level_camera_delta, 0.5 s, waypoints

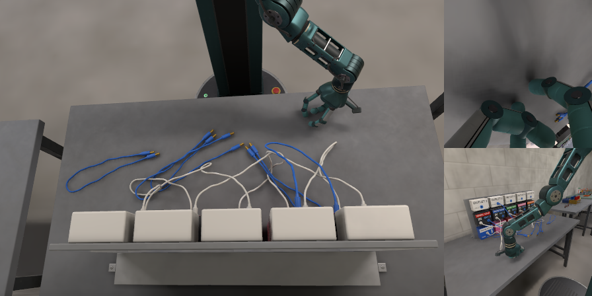R 192 1031 456, -53 79 -31, -68 -62 -39, 31, tips 0 29 106, 21 12 153, -16 9 151. Base. Camera 1799, -11 94 32, 99 11 0

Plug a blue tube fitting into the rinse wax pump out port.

R500478500500500500499t500500500i500500500m500501500 B500500500
